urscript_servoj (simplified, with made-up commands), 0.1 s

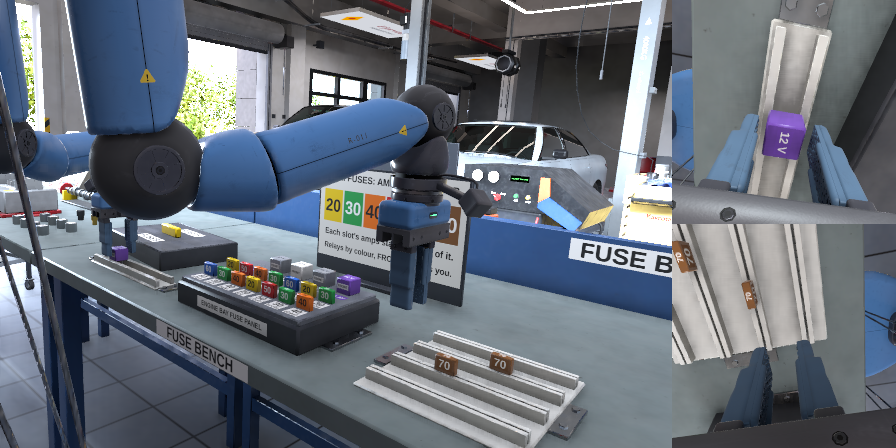R joints 17 -1 109 0 -108 -109, 407 -316 979, 0 0 -100, -100 -3 0, 24. L joints 36 -1 96 0 -95 -124, 365 418 904, 0 0 -100, 100 3 0, 44. Torso joints 840. Base. Camera -115 -655 1176, 73 66 -18, 68 -73 5
right: servoj([0.2960, -0.0249, 1.9091, -0.0011, -1.8825, -1.9009])
right: rq_move(190)
left: servoj([0.6206, -0.0191, 1.6668, 0.0027, -1.6502, -2.1613])
left: rq_move(137)
set_torso([0.840])
set_base([0.000, 0.000, 0.0000])

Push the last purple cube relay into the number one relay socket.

left: servoj([0.6203, -0.0185, 1.6606, 0.0025, -1.6445, -2.1612])
left: rq_move(245)
set_base([0.000, 0.000, 0.0001])
